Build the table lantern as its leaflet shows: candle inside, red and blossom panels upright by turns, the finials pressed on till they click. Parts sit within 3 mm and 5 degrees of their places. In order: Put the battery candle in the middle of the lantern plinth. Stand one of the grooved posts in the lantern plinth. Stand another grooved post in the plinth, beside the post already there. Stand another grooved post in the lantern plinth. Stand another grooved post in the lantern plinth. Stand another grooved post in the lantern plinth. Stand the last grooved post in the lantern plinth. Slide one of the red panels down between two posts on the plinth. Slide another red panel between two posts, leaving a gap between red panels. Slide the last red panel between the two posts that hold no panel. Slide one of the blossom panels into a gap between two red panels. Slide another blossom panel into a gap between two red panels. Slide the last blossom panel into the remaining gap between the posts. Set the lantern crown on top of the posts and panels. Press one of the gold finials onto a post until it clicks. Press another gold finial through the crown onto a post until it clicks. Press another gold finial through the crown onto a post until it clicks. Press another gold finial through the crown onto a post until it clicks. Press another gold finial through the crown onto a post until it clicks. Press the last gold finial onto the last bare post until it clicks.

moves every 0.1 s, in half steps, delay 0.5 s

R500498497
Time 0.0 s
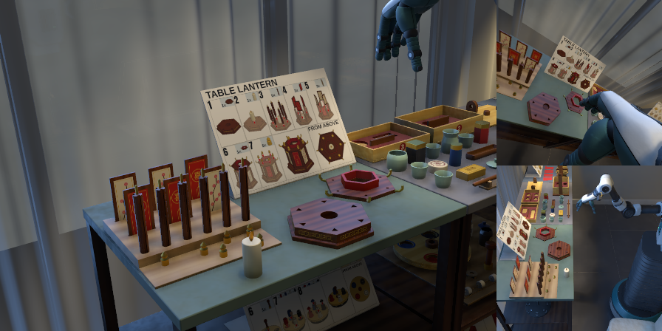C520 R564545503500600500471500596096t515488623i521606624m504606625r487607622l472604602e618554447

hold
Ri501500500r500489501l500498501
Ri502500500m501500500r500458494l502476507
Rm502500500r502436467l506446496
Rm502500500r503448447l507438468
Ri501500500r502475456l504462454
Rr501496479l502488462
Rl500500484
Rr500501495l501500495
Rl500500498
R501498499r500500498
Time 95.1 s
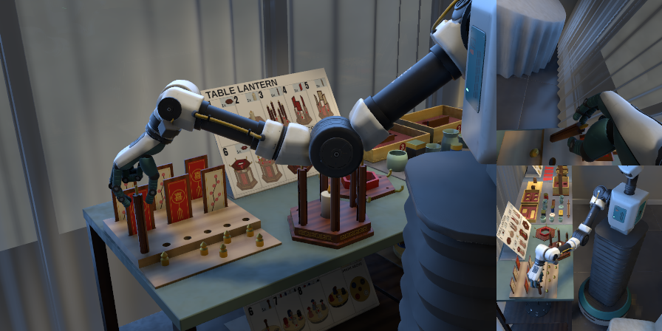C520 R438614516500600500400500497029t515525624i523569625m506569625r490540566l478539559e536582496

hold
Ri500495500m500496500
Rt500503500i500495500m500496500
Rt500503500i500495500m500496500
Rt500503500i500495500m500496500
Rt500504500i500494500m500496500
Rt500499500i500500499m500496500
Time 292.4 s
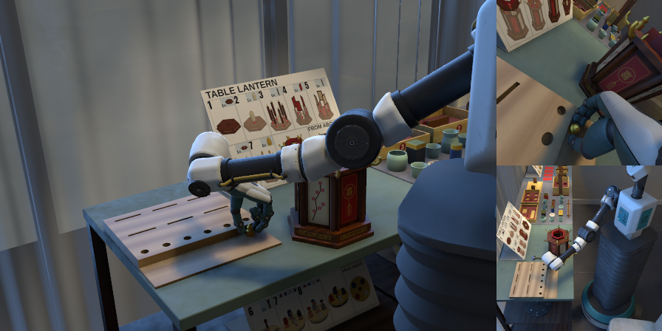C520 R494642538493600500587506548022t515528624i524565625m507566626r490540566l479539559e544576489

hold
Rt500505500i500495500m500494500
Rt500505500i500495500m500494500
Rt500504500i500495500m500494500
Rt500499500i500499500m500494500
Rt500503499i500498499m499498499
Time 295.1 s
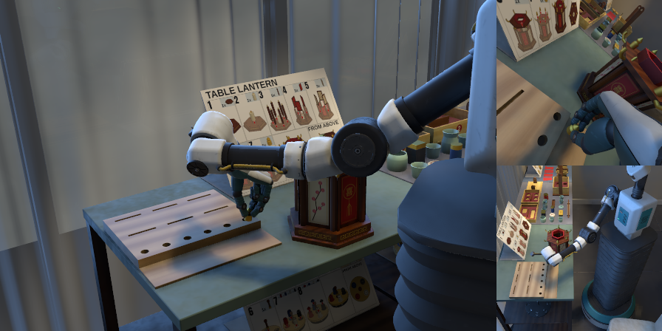C520 R494631540491599494579511560004t515537624i524558626m506554625r490542559l479540553e548582487

R516434513502462505500
R518436512504462505500
R523436512507462504500
R530438512507464504500
R537440511509464500500
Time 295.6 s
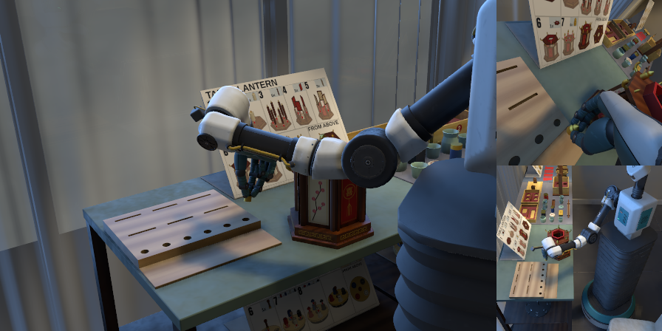C520 R495620545489598487556517581004t515537624i524558626m506554625r490542558l479541552e552586487

R544444512512464499500
R550450513514464496500i499494498m500499500
R556454514514466494500
R559460513516468491500
R560464512517468489500
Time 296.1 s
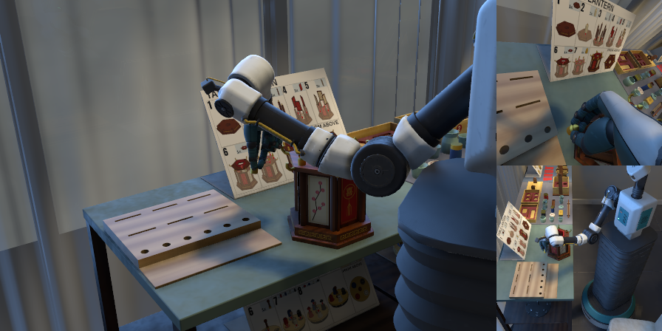C520 R500605549489599487527515595004t515537624i524558626m506554625r490542558l478541552e557590488

R558470511516470488500
R554482509516476488500
R540500506512482490500
R520522501
R505526498
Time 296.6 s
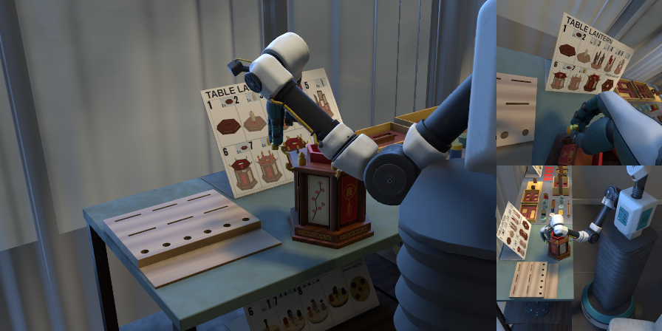C520 R514594553496600497499503600004t514537624i524557626m506554625r490542558l478541552e564596489

R499516497
R499502497
hold
hold
R500498496502500501500t502510497i499492497m500498499
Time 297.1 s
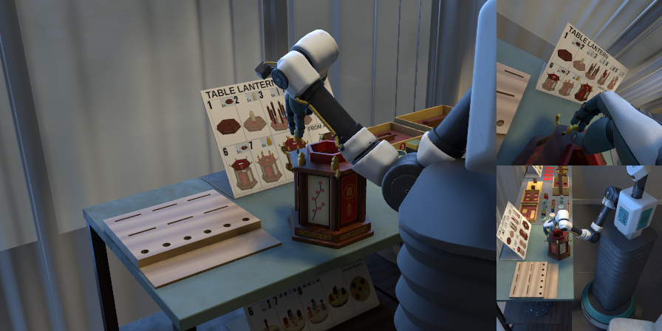C520 R524595555503600506482494598004t514537624i524557626m506554625r490542558l478541552e571600489

R500498496504500502500t502512497i498491497m500497499r500501499l500500499
R500500496505500503500
R502500496505500503500r500501498
R502504496504500502500t503511496i498491496m500496498
R502506496
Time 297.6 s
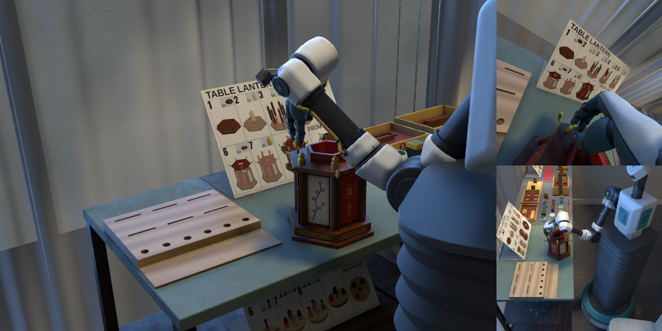C520 R523596555503600506483494598004t514537624i524557626m506554625r490542558l478541552e572601489

R500512496
R500516496
R499520497
R501518498
R501520498500500500500
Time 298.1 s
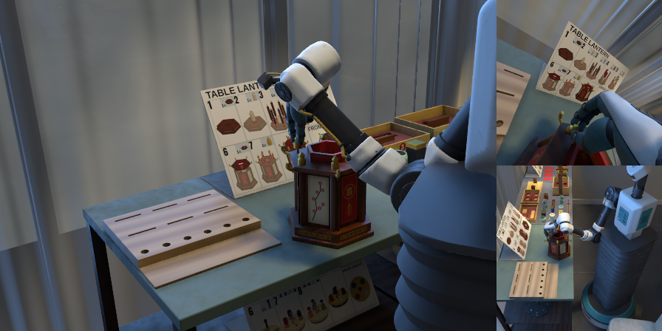C520 R523597555501600509483491598003t514537624i524557625m506554625r490543556l478541551e573602486

R499520497
R499510497
R499500497t501506499i500496499m500498499r500499501
Rr500499502l501500502
hold
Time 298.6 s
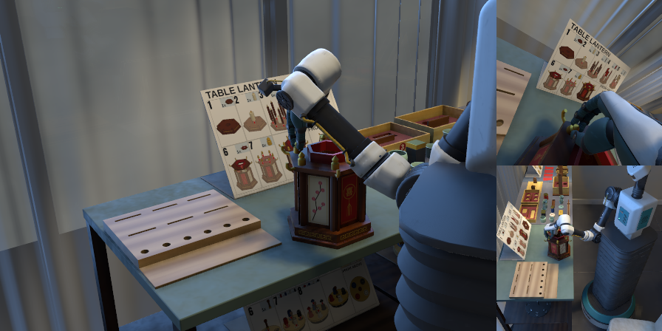C520 R524600555500599510483490598003t514537624i523557625m506553625r490543556l478541551e576603485

R500500496r500499502l501499502
hold
hold
Rt501505499r500500501l500500501
Rt500502500i499498500m500499500r500501500l500501500
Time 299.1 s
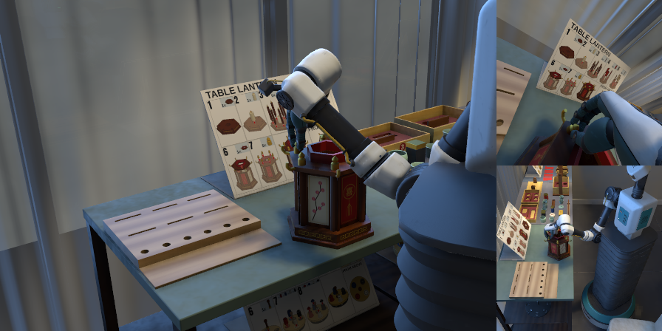C520 R523600555501600510483490598003t515538624i525558625m507554625r490542558l479541553e575603485

R499500497t500499500i500501500m500501500r500500499
Rt500497500i500503500m500503500r500500499l500500499
Rt500495500i500505500m500505500
Rt500488500i500511499m500514500r500499503l501499502
Rt501487499i499510499m500511500r500499505l501499504
Rt501493500i499504500l500500503
Rt500498500r500499504l500500503
Rr500500502
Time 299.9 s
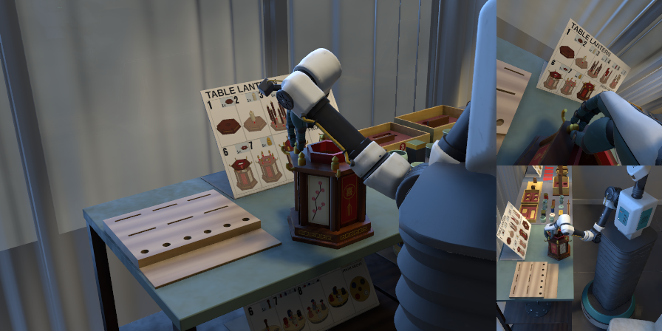C520 R523600555501600510483491598011t514534624i525562626m507558625r490542558l478541553e575603485

Rt500501500r500500502
Rt500501500i500499500l500500501
R499494497r500500501
R499478497
R496458498l500499501
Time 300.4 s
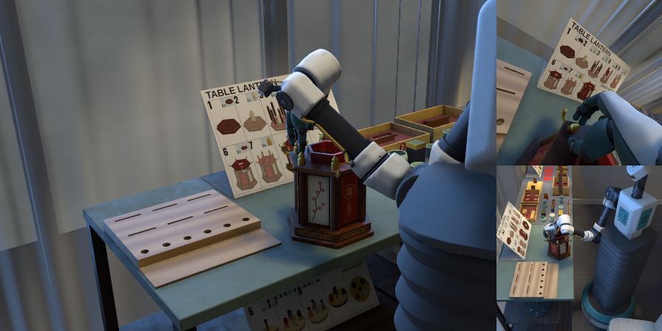C520 R523600555501600510483491598027t515526624i524568626m507568625r490540565l478540558e575603485

R480438499500492500500
R460432499500482500500
R437436498500472500500l501500500
R428448498500470500500
R435460499500472500500
R448470499502478501500
R471480498502486501500
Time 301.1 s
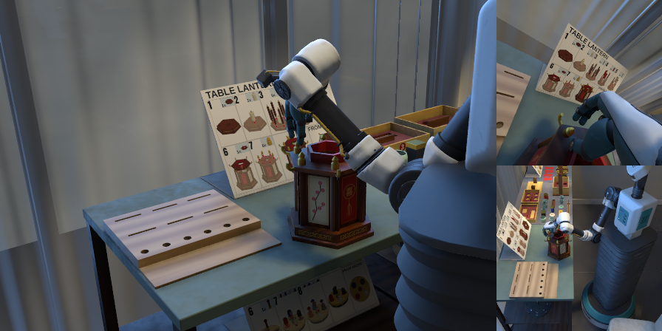C520 R521592555501600510480491597026t515526624i524567626m507568625r490540566l478539559e568599488

R488490496
hold
hold
R501496498
hold
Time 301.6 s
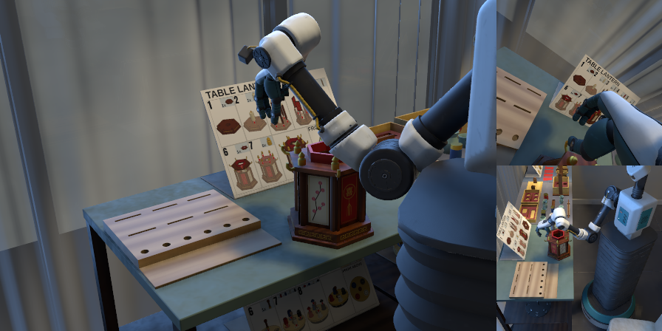C520 R505582556499600510458491590026t515526624i524567626m507568625r490540566l479539559e558591491

hold
hold
hold
hold
hold
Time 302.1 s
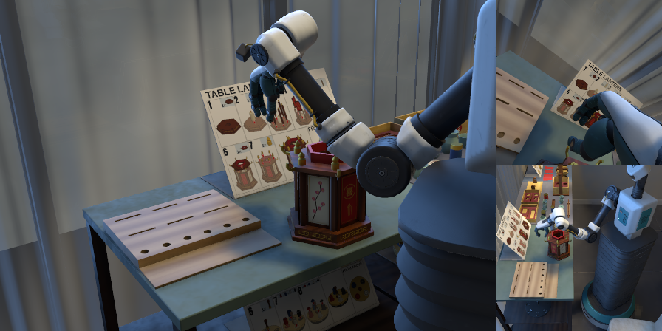C520 R505582556498599510458490590026t515526624i524567626m507568625r490540566l479539559e558591491

hold
hold
hold
hold
hold
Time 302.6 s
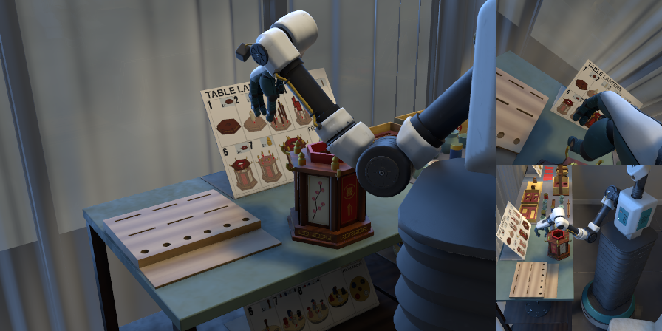C520 R505582556498599510458490590026t515526624i524567626m507568625r490540566l479539559e558591491

done
